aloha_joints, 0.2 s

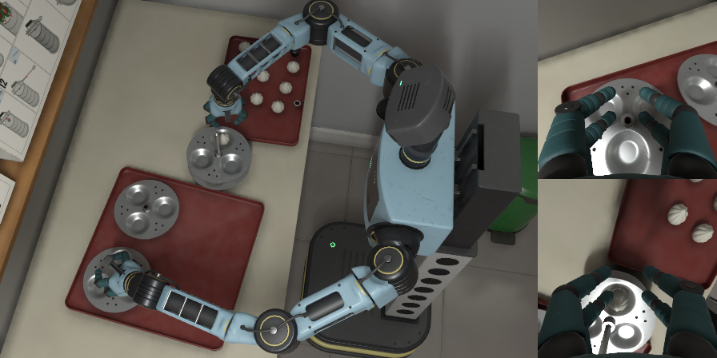R joints 85 43 -87 95 -102 96 34, 513 -214 863, 5 -17 -98, -95 -31 0, 38, tips 19 -27 131, 19 27 131, -19 27 131, -19 -27 131. L joints 69 39 -76 56 -88 35 -111, 730 248 817, 65 -36 -67, -48 -88 0, 28, tips 19 22 131, 19 -22 131, -19 -23 131, -19 23 131. Torso joints 609. Base. Camera 305 699 2390, 4 -44 -90, -99 -14 3
[1.204, 0.672, -1.329, 0.978, -1.538, 0.610, -1.944, 0.25, 0.019, 0.022, 0.131, 0.019, -0.022, 0.131, -0.019, -0.023, 0.131, -0.019, 0.023, 0.131, 1.490, 0.748, -1.512, 1.662, -1.775, 1.676, 0.593, 0.34, 0.019, -0.027, 0.131, 0.019, 0.027, 0.131, -0.019, 0.027, 0.131, -0.019, -0.027, 0.131, 0.609, 0.000, 0.000, 0.000]

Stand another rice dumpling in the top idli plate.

[1.204, 0.672, -1.329, 0.977, -1.538, 0.610, -1.944, 0.25, 0.019, 0.022, 0.131, 0.019, -0.022, 0.131, -0.019, -0.024, 0.132, -0.019, 0.022, 0.131, 1.433, 1.042, -1.519, 1.815, -1.783, 1.556, 0.230, 0.35, 0.019, -0.028, 0.131, 0.019, 0.027, 0.131, -0.019, 0.027, 0.131, -0.019, -0.027, 0.131, 0.609, 0.000, 0.000, 0.000]
